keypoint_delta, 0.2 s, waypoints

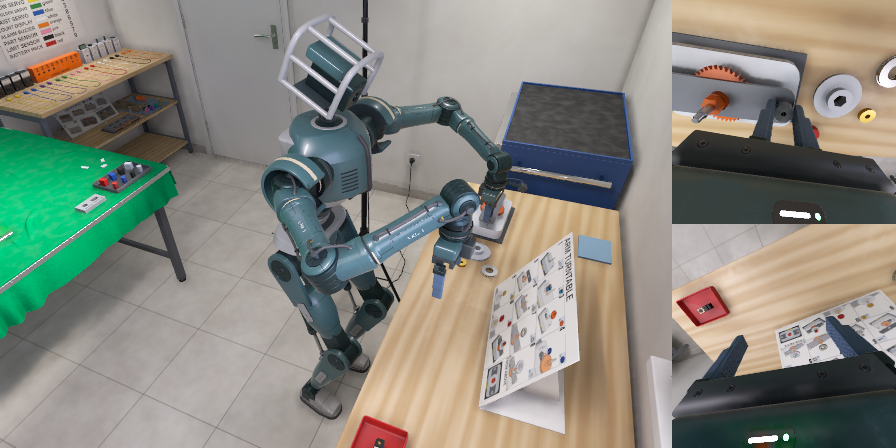R 225 720 728, 0 100 0, 51 0 86, 110. L 492 950 1246, 0 100 1, -55 1 -84, 25. Base. Camera 1037, -2 61 79, 100 3 0

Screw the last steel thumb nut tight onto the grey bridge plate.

R500500500 L500499499495501520502501482 B500500500
